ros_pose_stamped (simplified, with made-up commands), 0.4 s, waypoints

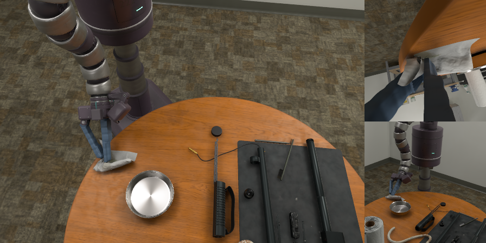R 464 -358 21, 67 -44 -59, 62 78 12, 2. Camera 908 -385 873, -40 33 -86, 62 79 1
pose: {position: {x: 0.4636, y: -0.3581, z: 0.0215}, orientation: {x: 0.320, y: 0.833, z: -0.094, w: 0.441}}
gripper: {position: 0.0019}

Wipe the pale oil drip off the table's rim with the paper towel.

pose: {position: {x: 0.4869, y: -0.3921, z: 0.0213}, orientation: {x: 0.329, y: 0.828, z: -0.102, w: 0.443}}
gripper: {position: 0.0001}
